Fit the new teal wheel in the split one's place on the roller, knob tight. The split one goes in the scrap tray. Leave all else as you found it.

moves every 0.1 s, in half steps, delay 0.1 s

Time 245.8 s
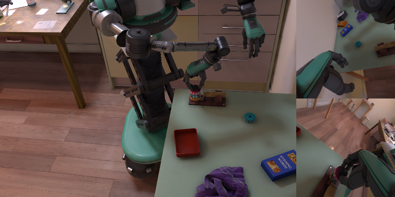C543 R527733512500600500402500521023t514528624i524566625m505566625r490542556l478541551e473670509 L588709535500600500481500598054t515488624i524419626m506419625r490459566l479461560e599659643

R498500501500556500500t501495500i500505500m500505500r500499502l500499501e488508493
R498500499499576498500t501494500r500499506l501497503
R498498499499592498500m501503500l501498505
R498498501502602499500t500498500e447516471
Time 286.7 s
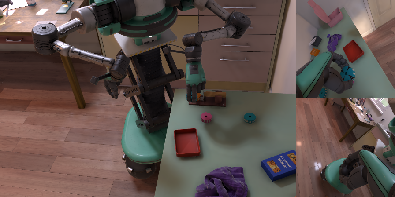C543 R441719495500600499449501586018t515531624i524564625m505563625r489543556l478542551e386657512 L518723480500600501505499600036t515479624i524428625m506427625r490458556l478458551e579696566

Rt501519494i498490497m501491496 L475500399498498501500e440478440
L473506400
L474516404498500501500
L478538419
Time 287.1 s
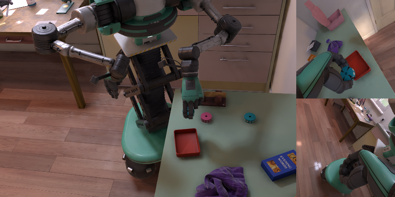C543 R441719495500600499449501586018t515530624i523564625m507563624r489543556l478542551e386657512 L513725461500600501505499600036t515479624i524428625m506427625r490458556l478458551e564691553

L486560442
L493568467
L499560488
L501542498
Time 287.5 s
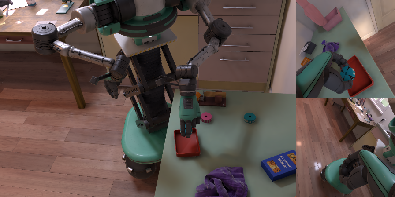C543 R441719495500600499449501586018t515530624i523564625m507563624r489543556l478542551e386657512 L511737453500600501505499600036t515479624i524428625m506427625r490458556l478458551e556694550

hold
L500504500
hold
hold
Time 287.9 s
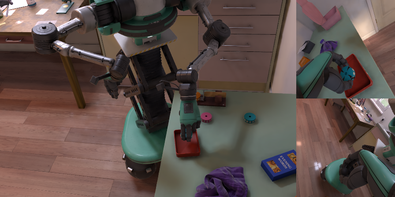C543 R441719495500600499450501586018t515530624i523564625m507563624r489543556l478542551e386657512 L511740452500600500505500600036t515479624i524428625m506427625r490458556l478458551e556695551

L499516498
L499532498
L499536496
L499530496
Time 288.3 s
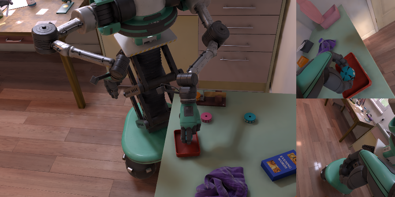C543 R441719495500600499450501586018t515530624i523564625m507563624r489543556l478542551e386657512 L511745452500600500505500600036t515479624i524428625m506427625r490458556l478458551e554696551

L499524498t502484496r500499500
L501516502
hold
hold
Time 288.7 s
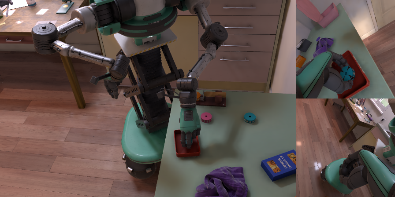C543 R441719495500600499450501586018t515530624i523564625m507563624r489543556l478542551e386657512 L511749452500600500505500600036t515479624i524428625m506427625r490457556l478458551e553698551

L500502500
hold
Lt501488498i499506499m500506498
L500502500500502500500t500496500i500502500m500502500
L500502500500504500500t500501500i500499500m500499500
Lt500501500i500498500m500498500
Rt501520493i499491497m499491496 Lt500501500i500498500m500498500
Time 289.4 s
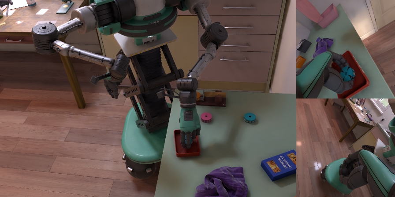C543 R441719495500600499450501586018t515530624i523564625m507563624r489543556l478542551e386657512 L510749452500600500506500600039t515480624i524427625m506426625r490457556l478458551e553698551

L502500499500498500500t500502500i500497500m500498500
L500496500500496500500t500505500i500494500m500495500r500501501l500501501
L501476502t500506500i500493500m500494500r500503503e507486496
L501452502t500505500r500502506l501502505
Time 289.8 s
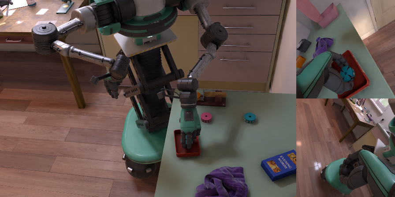C543 R441719495500600499450501586018t515531624i524564624m506563624r489543556l478542551e386657512 L511749452500600500505500600047t515484624i524422625m506422625r490458557l478459551e554697551

L502426499l501501504
L505414503r500500503
L530420512r500500502l501501503
L558438524r500500502
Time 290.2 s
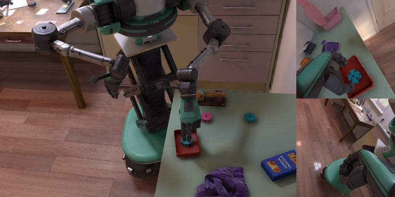C543 R441719495500600500450501586018t515531624i524564624m506564624r489543556l478542551e386657512 L513731453500600500505500600054t515487624i524419625m506419625r490460562l479461556e558691551

L584466533r500500502
L593488539r500500502l500500502e574502544
L598500540r500500502e573502548
L596502540
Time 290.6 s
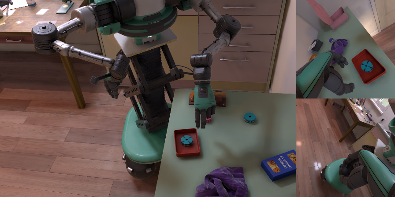C543 R441719495500600500450501586018t515531624i524564624m506564624r489543556l478542551e386657512 L530727459500600499504501600054t515488624i524419625m506419625r490460565l479461559e574692560

L596500540
L595498538
L597500538
L597500538
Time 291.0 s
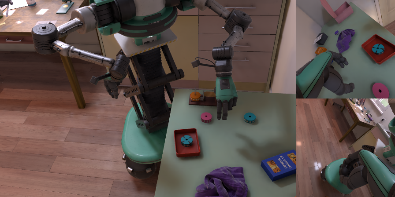C543 R441719495500600499450501586018t515531624i524564624m506564624r489543556l478542551e386657512 L550727468500600500505500600054t515488624i524419625m506419625r490460566l479461559e586692572

L596502540
Rt503520493 L593506539e537490554
L579526532e527494547
L563548524
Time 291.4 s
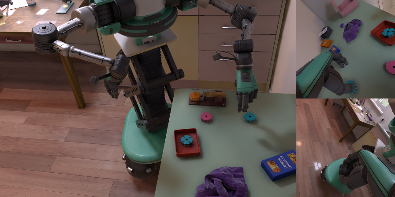C543 R441719495500600499450501586018t515531624i524564625m506563624r489543556l478542551e386657512 L573729477499600500504500600054t515488624i524419625m506419625r490460566l479461559e593691583

L535554513
L514546505
L502526501
L498508501499500498500
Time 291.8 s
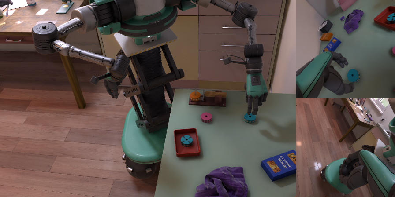C543 R441719495500600500450501586018t515531624i524564625m506563624r489543556l478542551e386657512 L578739478499600500504500600054t515488624i524419625m506419625r490460566l479461559e594694586

hold
hold
L503512495
L506528492
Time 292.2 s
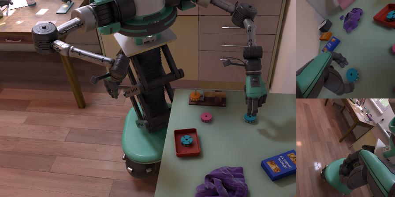C543 R441719495500600499450501586018t515531624i524564625m506563624r489543556l478542551e386657512 L578740478500600500504500600054t515488624i524419625m506419625r490460566l479461559e593694586

L504538493
L503540495
L501536498
L500526500
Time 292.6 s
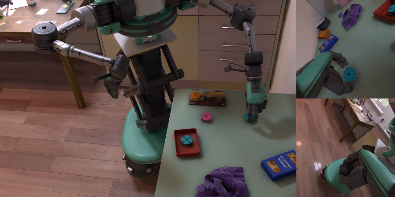C543 R441719495500600499450501586018t515531624i524564625m506563624r489543556l478542551e386657512 L578747477500600500504500600054t515488624i524419625m506419625r490460566l479461559e591697585

L500514500
L500504500
hold
hold
